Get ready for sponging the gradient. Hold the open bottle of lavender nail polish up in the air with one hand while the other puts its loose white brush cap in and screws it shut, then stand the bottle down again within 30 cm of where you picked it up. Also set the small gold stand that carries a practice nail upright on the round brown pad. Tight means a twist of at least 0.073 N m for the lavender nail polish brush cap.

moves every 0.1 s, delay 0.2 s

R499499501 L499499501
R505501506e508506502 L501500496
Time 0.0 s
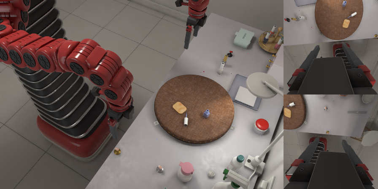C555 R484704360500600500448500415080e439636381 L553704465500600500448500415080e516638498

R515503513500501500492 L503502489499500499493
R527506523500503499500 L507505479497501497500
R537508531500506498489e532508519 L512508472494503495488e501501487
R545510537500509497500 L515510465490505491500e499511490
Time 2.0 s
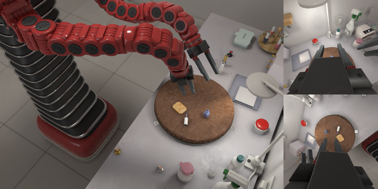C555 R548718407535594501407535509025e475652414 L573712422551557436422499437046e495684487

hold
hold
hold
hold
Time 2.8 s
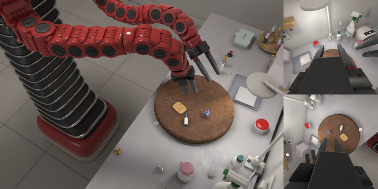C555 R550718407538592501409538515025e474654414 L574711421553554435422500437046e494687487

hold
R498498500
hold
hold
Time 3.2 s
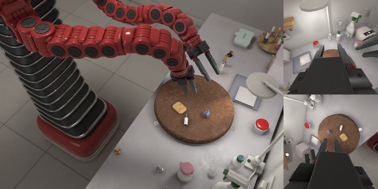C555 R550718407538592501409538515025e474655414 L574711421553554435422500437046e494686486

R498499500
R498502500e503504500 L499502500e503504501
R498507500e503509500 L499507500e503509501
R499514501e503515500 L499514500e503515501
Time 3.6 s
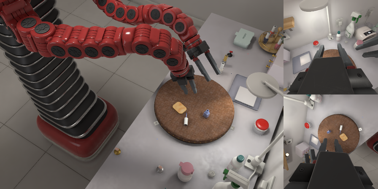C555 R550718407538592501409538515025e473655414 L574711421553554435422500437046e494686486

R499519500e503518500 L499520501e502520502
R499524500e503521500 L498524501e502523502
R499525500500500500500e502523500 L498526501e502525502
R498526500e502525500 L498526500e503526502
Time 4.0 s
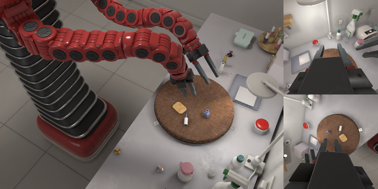C555 R550723407538592501409538515025e474659414 L574716421553554435422500437046e494691486

R498525501e502525500 L499525500e503527501
R498525501e502525500 L499524500e503526501
R499523501e502523500 L499522500e503525501
R499524500e502524500 L498524500e503525501
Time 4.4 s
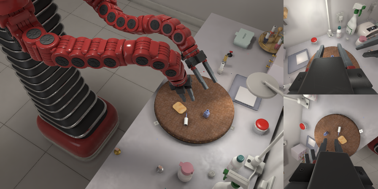C555 R550733407538592501408537515025e474668414 L574726421553554435422500437046e493699487

R499523500e502524500 L499523501e503525501
R498523500e502524500 L498523501e503524501
R498522501e502523500 L499522500e503524501
R498522501e502522500 L499522500e503523502
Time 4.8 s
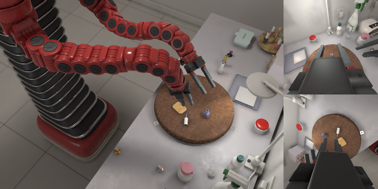C555 R550741407538592501409538515025e474676414 L574734421553554435422500437046e493708486

R499522501e502522500 L499522500e503523502
R499522500e502522499 L499522501e503523502
R499523501e502523500 L498523500e502524501
R498522500e502522500 L498522500e503524501
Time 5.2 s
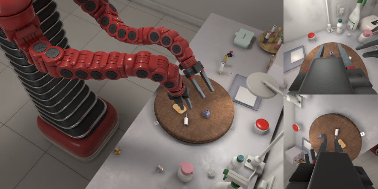C555 R550749407538592501408538515025e474685414 L574742421553554435422500437046e493716487

R498524500e502524500 L498524500e502525501
R498522500e502522499 L499522500e503524501
R499522501e502522500 L499521500e503523501
R499522501e502522500 L499521500e503523501
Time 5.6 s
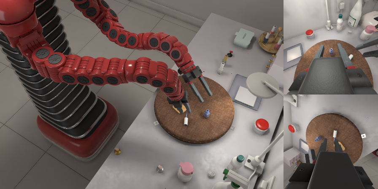C555 R550757407538593501408537515025e474693414 L574751421553554435422500437046e493724487

R499521500e502522500 L499521501e503523501
R498521500e502522499 L499522501e502524502
R499519500e502521499 L499519500e503523501
R499515501e502518499 L499515500e503519501
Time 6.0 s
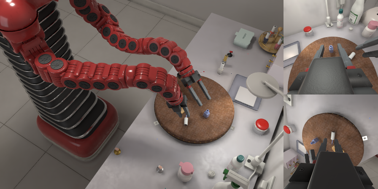C555 R550765407538592501408537515025e474701414 L574758421553554435422500437046e493732486

R499509501 L499508500e503512501
hold
hold
hold
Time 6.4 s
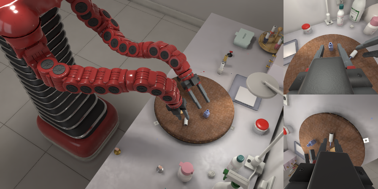C555 R550770407538592501408537515025e474707414 L574763421553554435422500437046e494739486

hold
R500503500 L500505499
R501506500 L501510497
R502509500 L503515495500501500500e510511501
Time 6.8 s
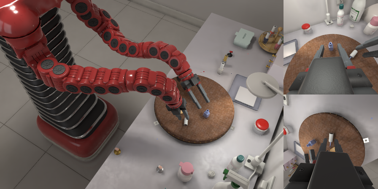C555 R550770407538592501408537515025e474708414 L574763421553554435422500437046e494739486

R503511500 L505518494500502500500e512513502
R502513500 L506519493
R502513500 L507519492500502499500
R502511501 L507517493
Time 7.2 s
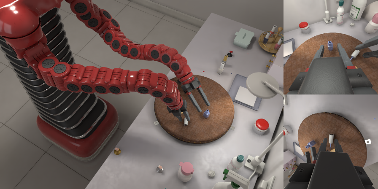C555 R551774407538592501408538515025e475708414 L575769419552555434421500438046e496742487

R502508500 L506515493
R501507500 L505512493
R500506501 L505509494500500500500
R500505501 L503505495
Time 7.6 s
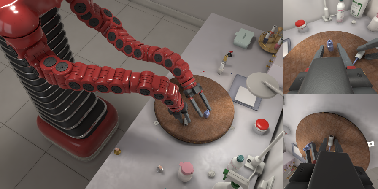C555 R552778407538592501409538515025e477709415 L578775416551554433421500439046e500743488

R499503500 L502502497
R499502500
L500501499
hold
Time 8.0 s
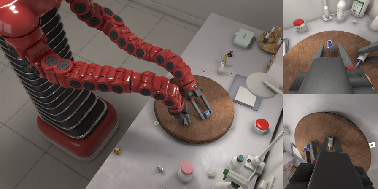C555 R553779407538593501408537515024e478709416 L579777415551554433421500439046e503742489

R499502500500500500487 L500499500500500500468
hold
hold
hold
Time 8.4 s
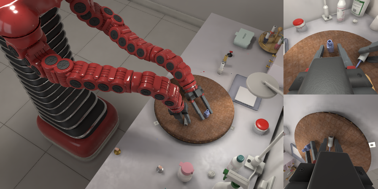C555 R553779407538593501408537515024e478709416 L579778415551554433420500439044e504742489

hold
hold
R500501500500500499495
L499498500500500500492
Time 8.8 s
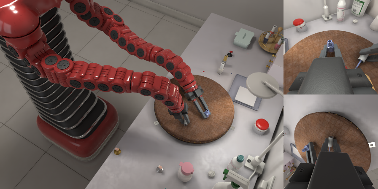C555 R553779407538593501408537515016e478709416 L579778415551554433420500439021e504742489

hold
hold
L499499500
hold
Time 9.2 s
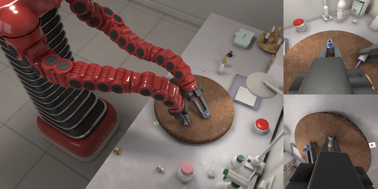C555 R553779407538592501408538515016e478709416 L579778415551554433421500439021e504742489

hold
hold
hold
hold
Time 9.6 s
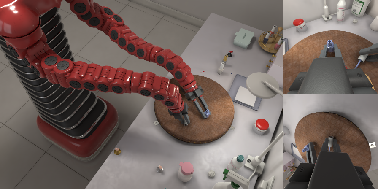C555 R553779407538592501409538515016e478709416 L579778415551554433420500439021e504742489

hold
hold
hold
hold
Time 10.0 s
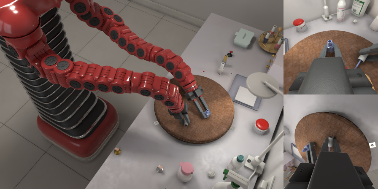C555 R553779407538592501409538515016e478709416 L579778415551554433420500439021e504742489

hold
hold
hold
hold
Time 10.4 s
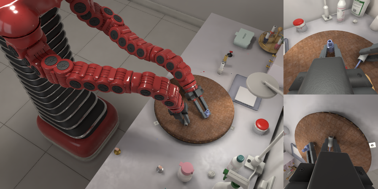C555 R553779407538592501409538515016e478709416 L579778415551554433420500439021e504742489

hold
hold
hold
hold
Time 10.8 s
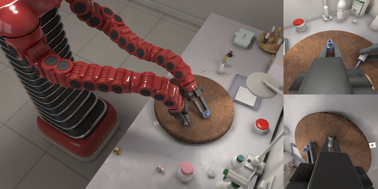C555 R553779407538592501409538515016e478709416 L579778415551554433420500439021e504742489

hold
hold
hold
hold
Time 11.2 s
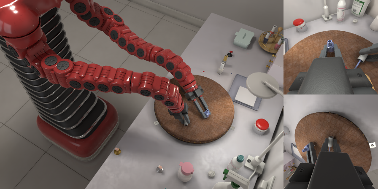C555 R553779407538592501409538515016e478709416 L579778415551554433420500439021e504742489

hold
hold
hold
hold
